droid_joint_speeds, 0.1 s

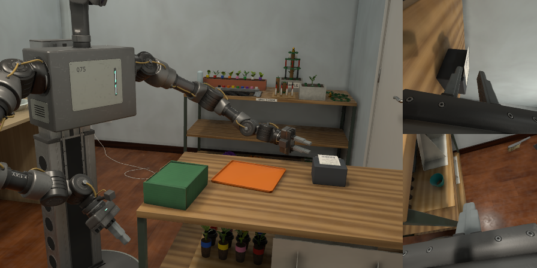R joints 56 46 -110 119 6 -52 77, 463 -161 715, 61 34 -72, 49 -87 0, 0. L joints 26 64 -50 62 21 14 157, 643 661 853, 99 -2 -10, 10 -17 98, 30. Torso joints 684. Base. Camera 1311 -811 1350, -62 73 -28, 76 65 2

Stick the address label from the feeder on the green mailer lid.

[0.00, 0.00, 0.00, -0.01, -0.01, 0.01, 0.01, 1.00, 0.33, -0.37, -0.03, -0.57, -0.20, 0.24, -0.17, 0.73, 0.001, 0.000, 0.000, 0.00]
